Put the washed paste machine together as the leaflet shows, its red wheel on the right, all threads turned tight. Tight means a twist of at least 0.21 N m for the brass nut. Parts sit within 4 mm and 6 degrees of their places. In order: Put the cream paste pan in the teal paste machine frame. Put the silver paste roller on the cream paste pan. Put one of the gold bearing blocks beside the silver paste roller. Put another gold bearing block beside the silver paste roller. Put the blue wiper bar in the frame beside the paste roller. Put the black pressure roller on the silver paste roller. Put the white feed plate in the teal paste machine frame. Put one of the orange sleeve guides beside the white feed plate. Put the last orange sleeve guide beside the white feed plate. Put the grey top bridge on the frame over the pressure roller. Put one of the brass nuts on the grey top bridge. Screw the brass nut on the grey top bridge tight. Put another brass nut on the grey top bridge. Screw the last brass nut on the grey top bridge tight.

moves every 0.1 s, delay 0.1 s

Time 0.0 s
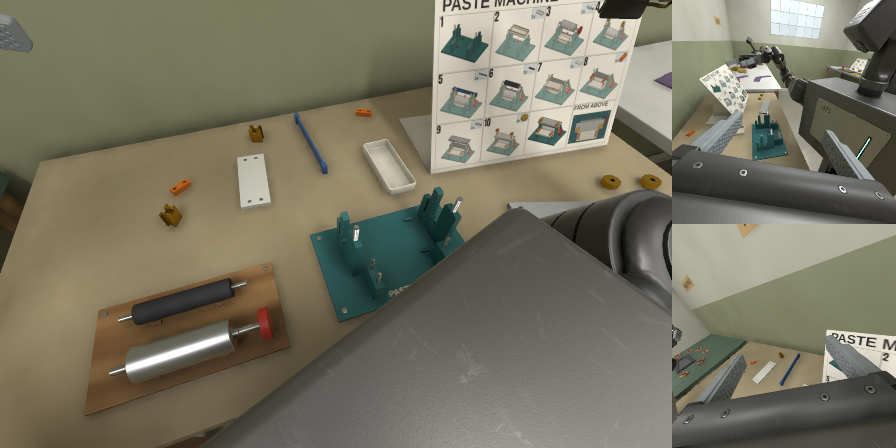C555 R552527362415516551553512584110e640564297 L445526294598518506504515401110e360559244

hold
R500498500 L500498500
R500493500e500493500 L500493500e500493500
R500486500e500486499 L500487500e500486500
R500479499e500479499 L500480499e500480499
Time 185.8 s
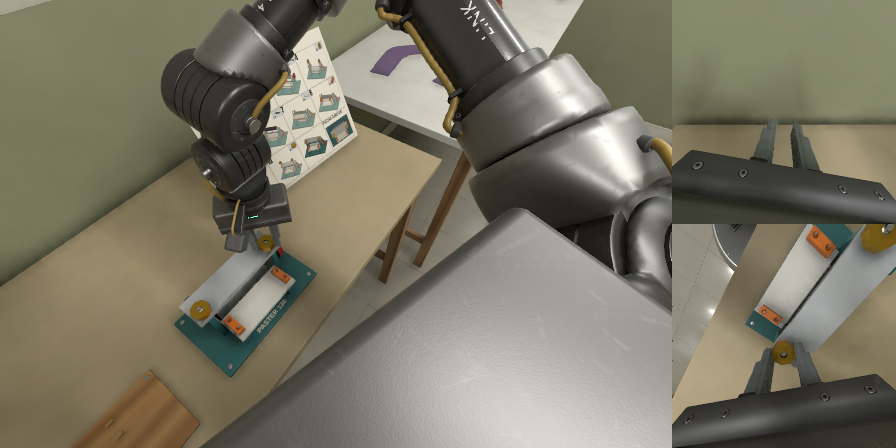C555 R466619325501600501401501484029e506514354 L328602287445558561575500567021e351539185

R499500500500555501500
R499500500500555501500e501503502
R499500500501555501500
R498500500501556501500
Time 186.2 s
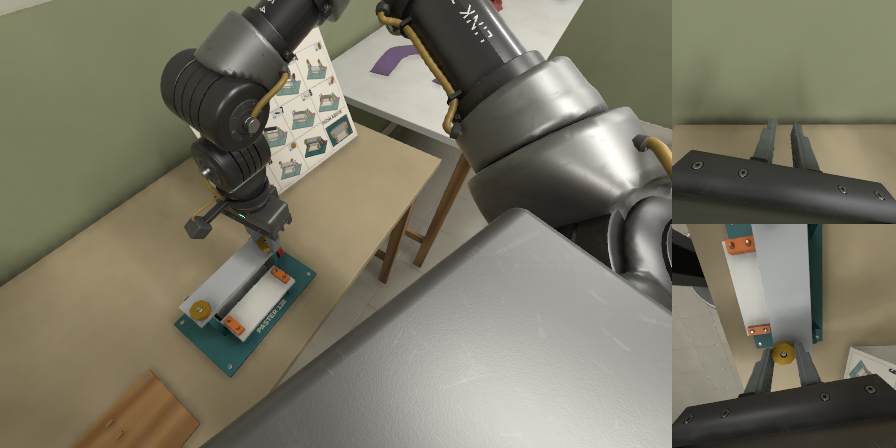C555 R466619325501600501419501558029e507515355 L328602287445558561575500567021e351539185

R498500500501555502500
R498500500501555502500e501503501
R498500500501555502500
R498500501501555501500
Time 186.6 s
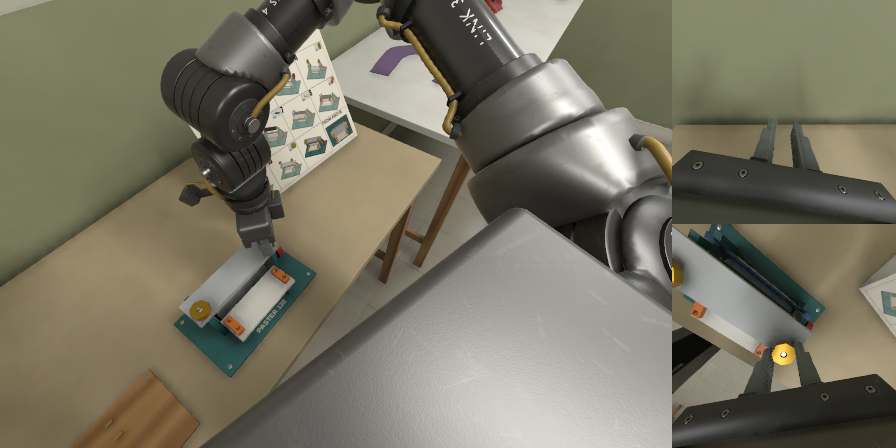C555 R466619325501600500484500599029e507517356 L328602287445558561575500567021e350539185

R498500501501555501500e500502501
R498500501502556501500
R498500502502556501500
R498500502502556501500
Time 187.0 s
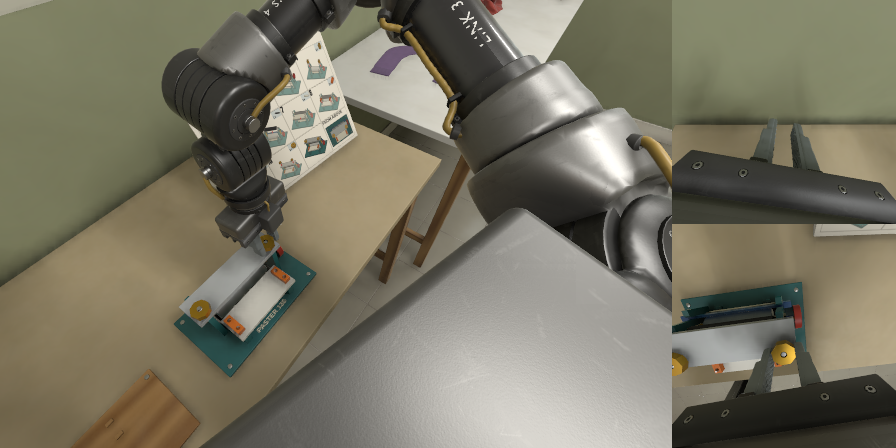C555 R466619325501600500558499582029e508518357 L328602287445557561575500567021e351539185

R498500502502556501500
R498500502502555501500e498503500
R498500502501556501500
R499500502501556501500e500501500
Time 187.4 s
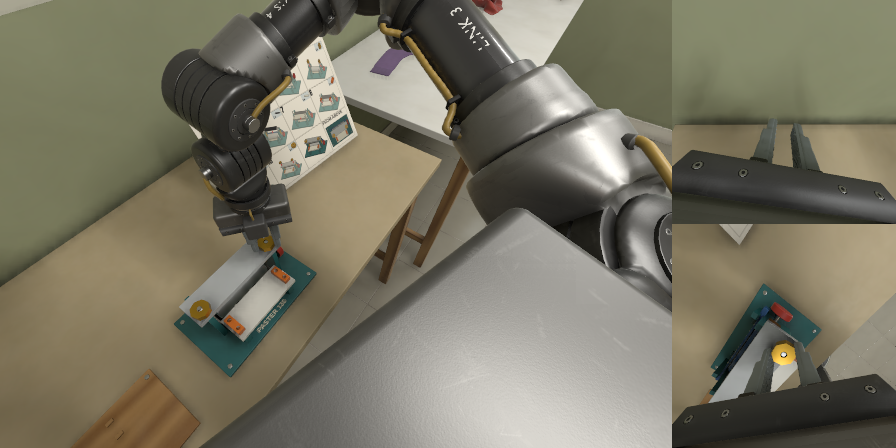C555 R466619325501600500597499526029e508521358 L328602287445557561575500567021e351539185

R499500502501555501500
R499500502501554500500
R499500502501555500500
R500500502501555501500e499503500
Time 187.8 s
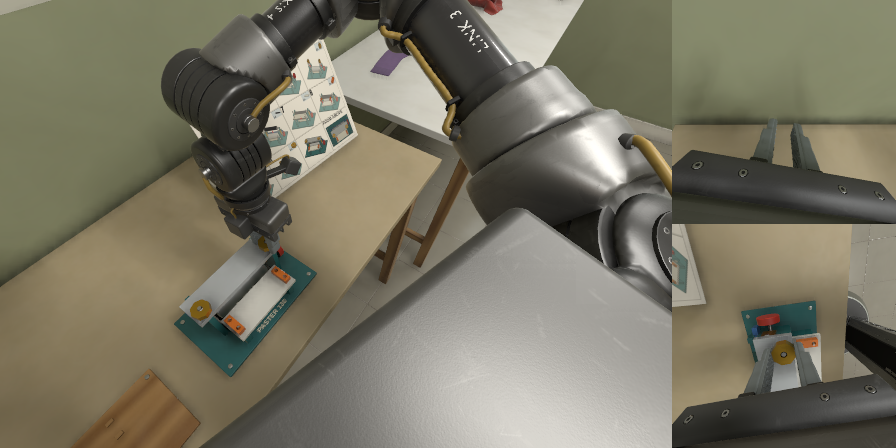C555 R466619325501600500581500442029e509522359 L328602287445558561575500567021e351539185

R500500502501556501500
R500500502501556500500
R500500502501555500500e499503500
R500500501501555500500
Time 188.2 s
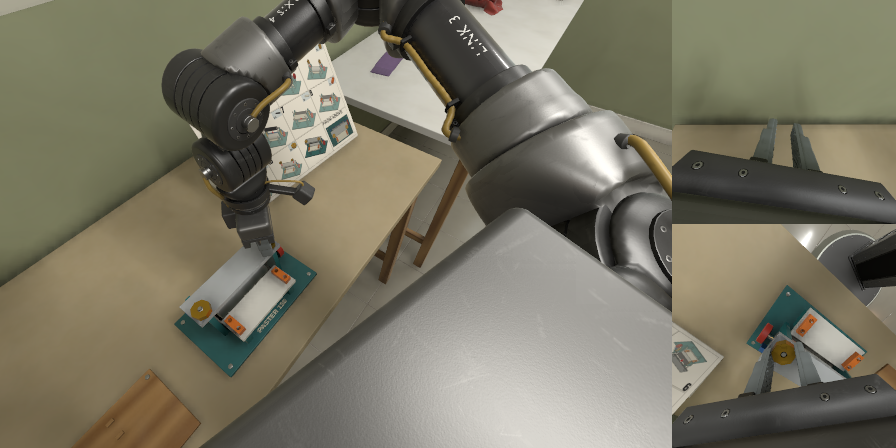C555 R466619325500600500516500401029e509524360 L328602287445558561575500567021e351539185

R500500501501550500500
R500500501501532500500
R500500501501513500500
hold
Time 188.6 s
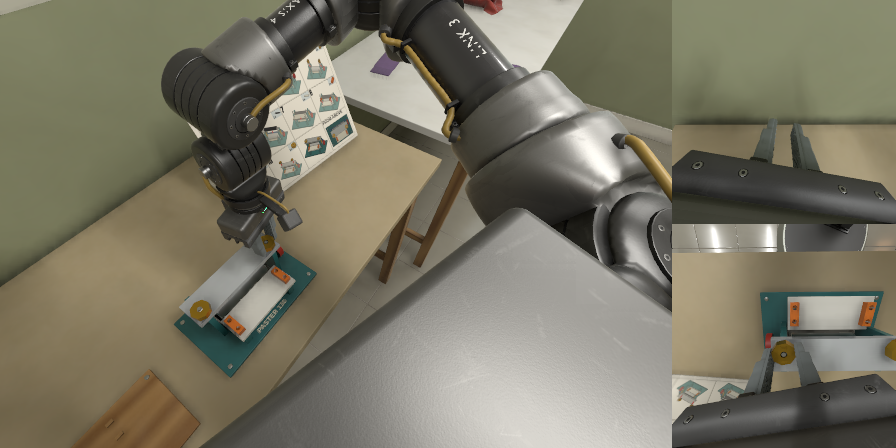C555 R466619325500600500460500408029e509525360 L328602287445558561575500567021e351539185

hold
R500500501501500500512
hold
hold
hold
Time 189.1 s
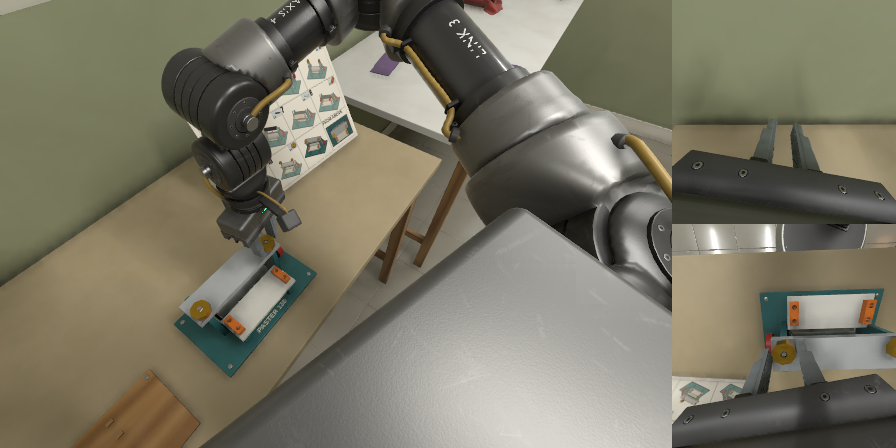C555 R466619325500600500459500409041e509526360 L328602287445558561575500567021e351539185

R501500499501495500500
R501500499501476500500e498496498
R500500500500456500500
R500500500500447499500e499494498
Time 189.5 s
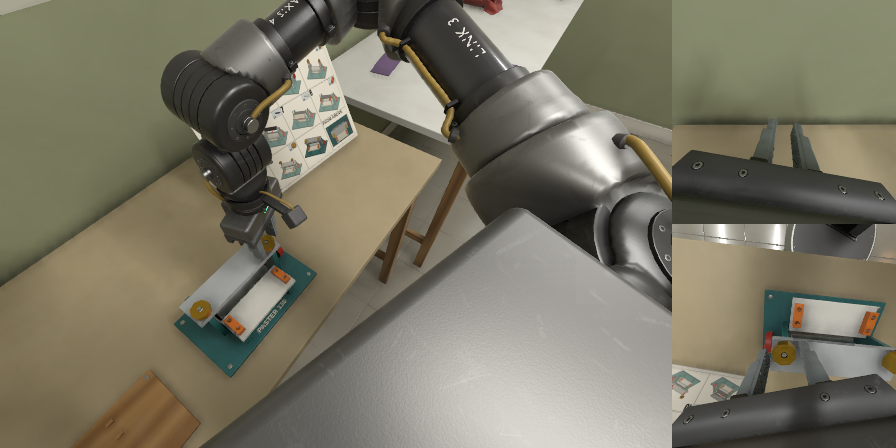C555 R466619325500600501480501402041e509525360 L328602287445558561575500567021e351539185

R500500500500445499500
R500500500500444499500
R500500500500444499500e500495499
R501500500500445500500
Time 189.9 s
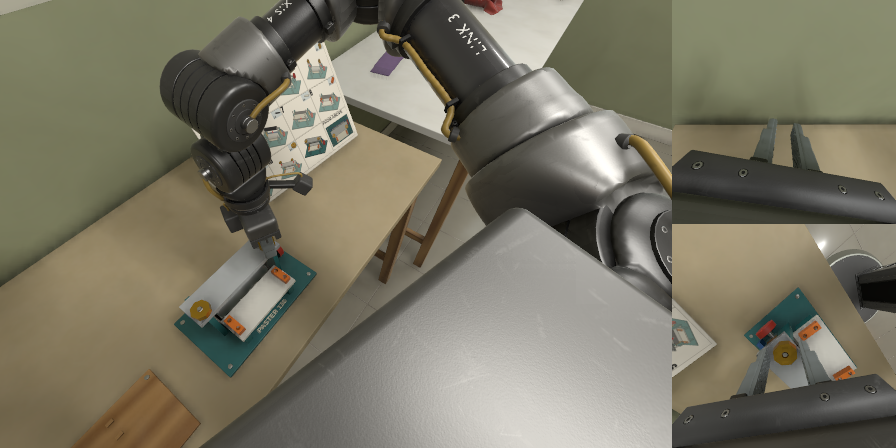C555 R466619325501600501555501417041e508523359 L328602287445558561575500567021e351539185

R500500500500445500500
R500500500500444499500e499495498
R500500500500445499500
R500499499500446499500
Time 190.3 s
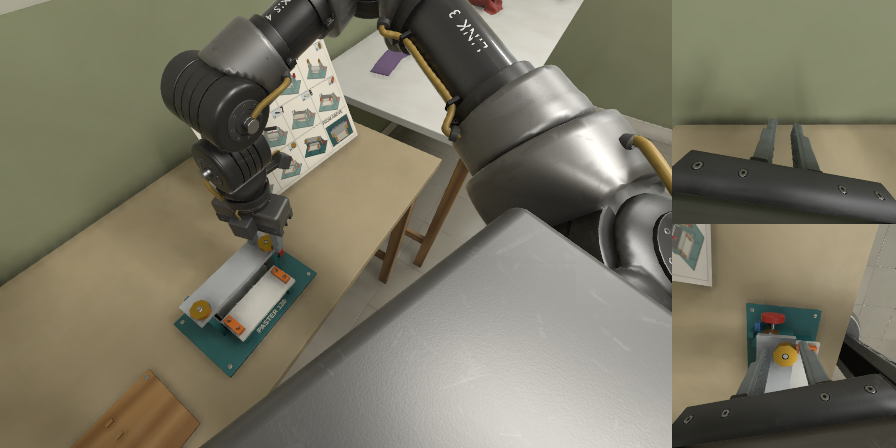C555 R466619325500600501598500480041e508522358 L328602287445558561575500567021e351539185

R500500499499445499500e499495498
R501500500499445499500
R501500501500444500500
R500500500500445500500
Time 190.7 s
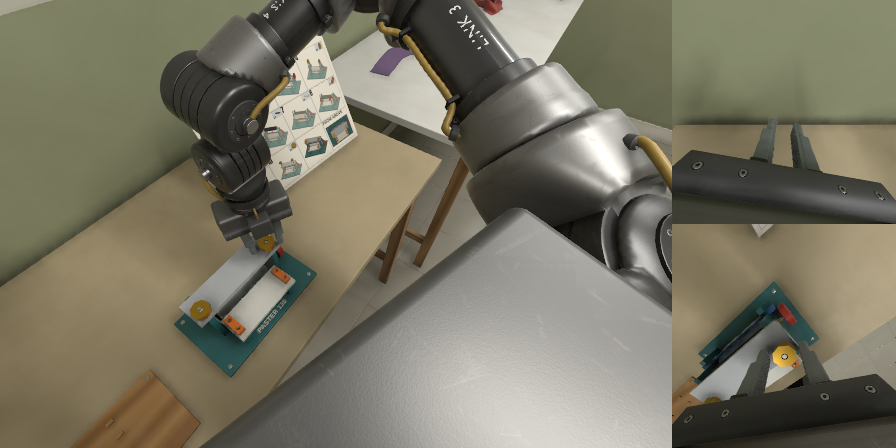C555 R466619325501600501584499555041e508520357 L328602287445558561575500567021e351539185

R500500500500445500500e499495497
R500500500500445499500
R500499500500444499500
R500499500499445500500
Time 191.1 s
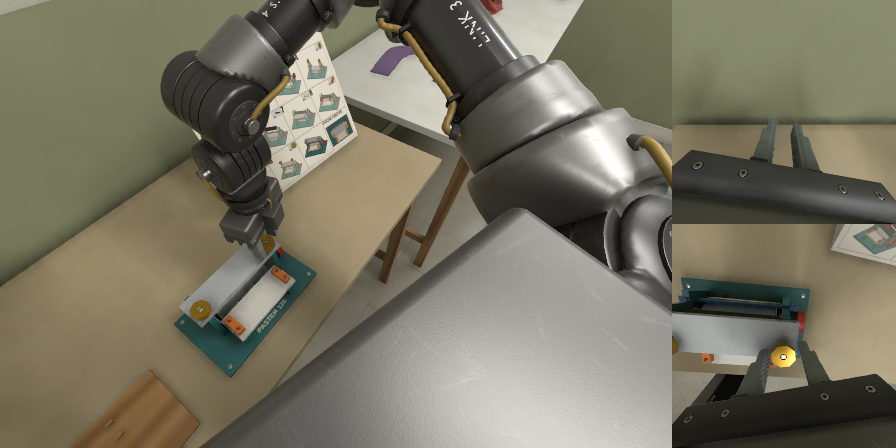C555 R466619325501600501520498598041e507518356 L328602287445558561575500567021e351539185

R500500500499445500500e500495498
R501500500500444500500
R500500500500445499500
R500500500500445499500
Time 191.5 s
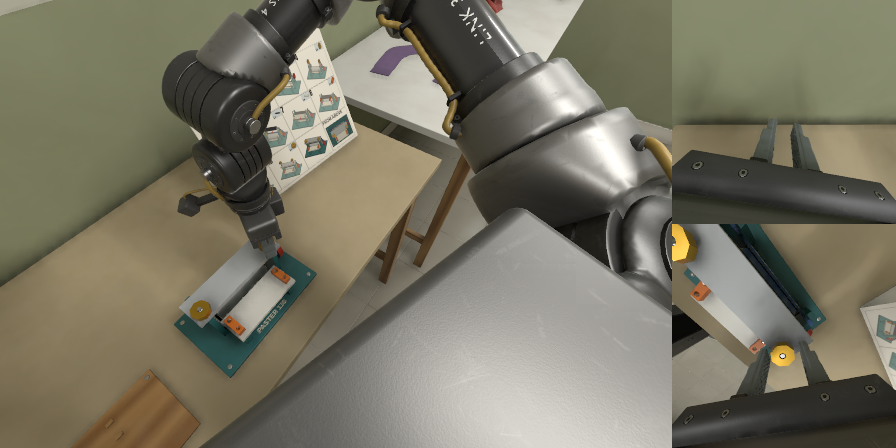C555 R466619325500600501445499583041e507516356 L328602287445558561575500567021e351539185

R500500500500445499500e499495497
R500500500500445500500
R500500500500445500500
R500499500499445499500e499494497
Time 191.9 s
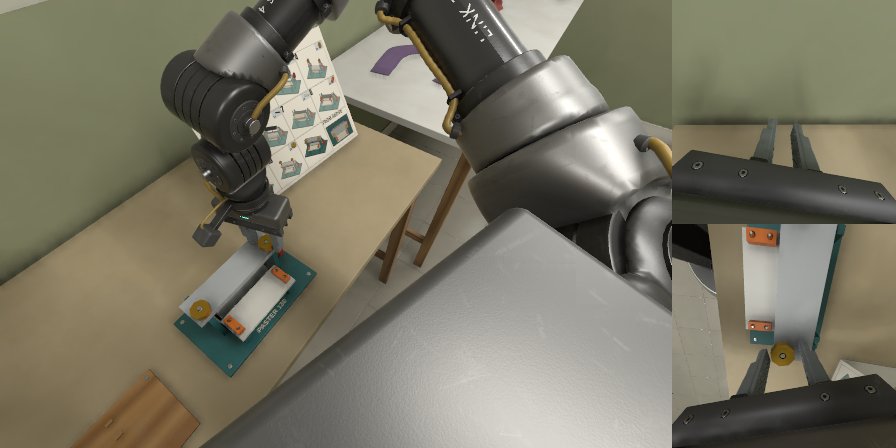C555 R466619325500600501402500520041e507515355 L328602287445558561575500567021e351539185

R501500500500450499500
R500500500500469500500
R500500500500488500500
hold
